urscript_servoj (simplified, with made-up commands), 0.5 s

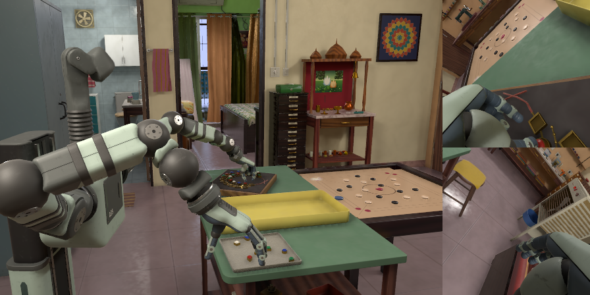R joints 163 60 42 105 70 -12 -51, 478 -364 234, 0 1 -100, 100 0 0, 81, tips 13 -10 103, 18 89 104, 3 90 105, -11 90 102. L joints 132 50 -12 59 2 -24 -25, 532 638 61, 5 -6 -100, -87 -49 -2, 13, tips 12 -22 104, 12 -58 105, 5 -37 62, -8 -34 55. Torso joints 621. Base. Camera 487 -1018 595, -5 97 -23, 100 5 -1
right: servoj([2.8413, 1.0553, 0.7243, 1.8247, 1.2209, -0.2170, -0.8885])
right: rq_move(0)
right: set_thumb([0.013, -0.010, 0.103])
right: set_index([0.018, 0.089, 0.104])
right: set_middle([0.003, 0.090, 0.105])
right: set_ring([-0.011, 0.090, 0.102])
left: servoj([2.3074, 0.8792, -0.2174, 1.0301, 0.0296, -0.4201, -0.4356])
left: rq_move(215)
left: set_thumb([0.012, -0.022, 0.104])
left: set_index([0.012, -0.058, 0.105])
left: set_middle([0.005, -0.037, 0.062])
left: set_ring([-0.008, -0.034, 0.055])
set_torso([0.621])
set_base([0.000, 0.000, 0.0000])

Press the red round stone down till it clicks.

right: servoj([2.8464, 1.0576, 0.7244, 1.8248, 1.2247, -0.2191, -0.8908])
left: servoj([2.3949, 0.8492, -0.2582, 1.1113, 0.0607, -0.4043, -0.4378])
left: rq_move(210)
left: set_thumb([0.013, -0.021, 0.105])
left: set_ring([-0.008, -0.033, 0.054])
set_base([0.000, 0.000, -0.0005])
